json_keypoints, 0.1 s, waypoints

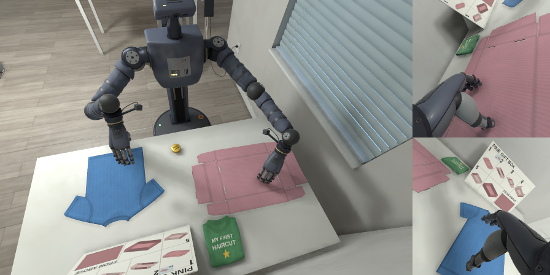R 526 -310 926, 0 0 -100, 100 0 0, 96, tips 15 -12 123, 21 106 124, 4 106 125, -13 107 122, -28 104 102. L 732 290 805, 0 0 -100, -64 77 0, 85, tips 15 3 124, 21 -97 125, 4 -97 125, -12 -98 122, -28 -98 106. Base. Camera 987 -128 1677, -50 18 -85, 27 96 5
{"right": {"points": [525.9, -310.3, 1045.6, 467.9, -310.4, 925.6, 583.9, -310.3, 925.6], "thumb": [14.9, -12.0, 123.1], "index": [21.1, 105.6, 124.2], "middle": [3.9, 106.3, 125.3], "ring": [-12.6, 106.7, 121.6], "little": [-28.2, 104.3, 102.2]}, "left": {"points": [731.4, 290.4, 925.2, 698.1, 330.2, 805.0, 765.4, 250.2, 805.4], "thumb": [15.1, 2.8, 124.1], "index": [21.0, -96.7, 125.2], "middle": [4.1, -96.9, 125.3], "ring": [-12.4, -97.8, 121.6], "little": [-28.1, -98.2, 105.5]}, "base": [0.0, 0.0, 0.000]}

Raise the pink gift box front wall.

{"right": {"points": [525.7, -310.3, 1045.7, 467.7, -310.4, 925.8, 583.7, -310.3, 925.7]}, "left": {"points": [731.4, 290.3, 925.0, 697.6, 330.0, 804.9, 765.9, 250.8, 805.1], "thumb": [15.3, 3.0, 124.0], "index": [20.9, -97.2, 125.2], "middle": [4.1, -96.7, 125.2], "ring": [-12.4, -97.6, 121.6]}}
